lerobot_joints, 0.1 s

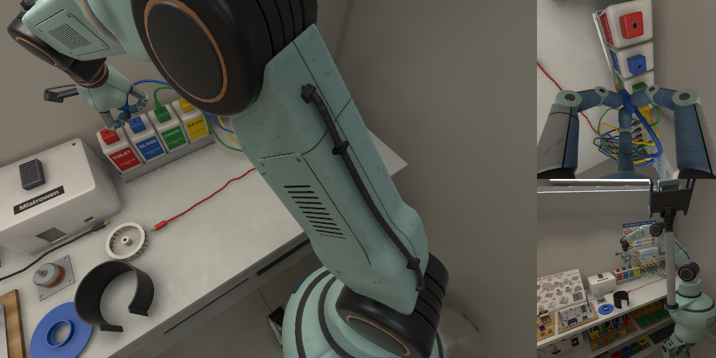R joints -25 30 79 -20 52 76, 598 215 257, 35 -9 -93, 70 -64 32, 13, tips 0 -13 132, 14 6 132, -14 6 132. Torso joints 307. Base. Head -32 58. Camera 28 174 695, 45 -28 -85, -53 -85 0
{"j1.pos": -25.2, "j2.pos": 29.5, "j3.pos": 78.6, "j4.pos": -19.7, "j5.pos": 52.0, "j6.pos": 76.0, "grip.pos": 9, "thumb_x.pos": 0.0, "thumb_y.pos": -13.4, "thumb_z.pos": 131.7, "index_x.pos": 13.7, "index_y.pos": 6.4, "index_z.pos": 131.8, "middle_x.pos": -13.5, "middle_y.pos": 5.8, "middle_z.pos": 132.1, "t1.pos": 307.1, "forward.pos": 0.0, "left.pos": 0.0, "turn_left.pos": 0.0, "pan.pos": -31.9, "tilt.pos": 57.9}

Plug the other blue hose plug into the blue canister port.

{"j1.pos": -27.8, "j2.pos": 34.6, "j3.pos": 73.7, "j4.pos": -34.5, "j5.pos": 53.1, "j6.pos": 83.7, "grip.pos": 0, "thumb_x.pos": 0.0, "thumb_y.pos": -12.3, "thumb_z.pos": 131.4, "index_x.pos": 1.9, "index_y.pos": 3.2, "index_z.pos": 123.1, "middle_x.pos": -1.6, "middle_y.pos": 3.7, "middle_z.pos": 124.1, "t1.pos": 307.1, "forward.pos": 0.2, "left.pos": 0.0, "turn_left.pos": 0.0, "pan.pos": -31.9, "tilt.pos": 57.9}
